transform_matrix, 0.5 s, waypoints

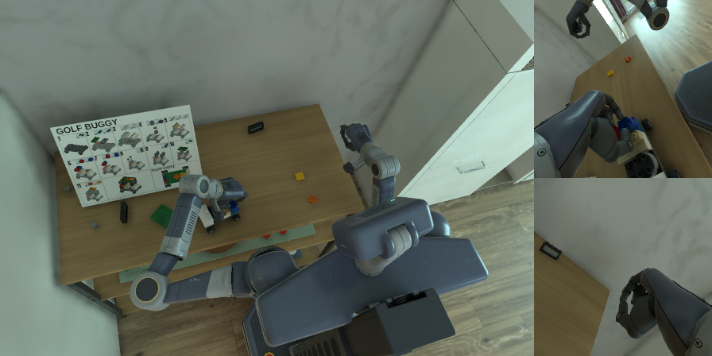R 521 -207 151, 50 0 -87, 86 9 50, 0, tips 17 40 105, 20 51 108, 7 44 67, -10 42 60, -22 40 55. L 397 228 74, -1 0 -100, -22 98 0, 9, tips 17 -29 107, 18 -62 108, 7 -45 66, -10 -42 59, -22 -41 53. Base. Camera -117 363 1268, 43 -20 -88, -28 -96 9
right matrix: -0.073 0.863 0.501 0.521 0.996 0.086 -0.002 -0.207 -0.045 0.499 -0.866 0.151; gripper: 0.000; thumb: 0.017 0.040 0.105; index: 0.020 0.051 0.108; middle: 0.007 0.044 0.067; ring: -0.010 0.042 0.060; little: -0.022 0.040 0.055
left matrix: -0.976 -0.216 -0.010 0.397 -0.216 0.976 -0.001 0.228 0.010 0.001 -1.000 0.074; gripper: 0.009; thumb: 0.017 -0.029 0.107; index: 0.018 -0.062 0.108; middle: 0.007 -0.045 0.066; ring: -0.010 -0.042 0.059; little: -0.022 -0.041 0.053
base: 0.000 0.000 0.000

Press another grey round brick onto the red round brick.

right matrix: -0.073 0.862 0.501 0.521 0.996 0.086 -0.002 -0.207 -0.045 0.499 -0.865 0.151; thumb: 0.018 0.042 0.106; index: 0.019 0.050 0.107; little: -0.021 0.040 0.054
left matrix: -0.976 -0.216 -0.009 0.397 -0.216 0.976 -0.001 0.228 0.009 0.001 -1.000 0.126; gripper: 0.010; index: 0.018 -0.065 0.108; middle: 0.007 -0.044 0.074; ring: -0.010 -0.040 0.065; little: -0.021 -0.039 0.059
base: 0.000 0.000 0.001
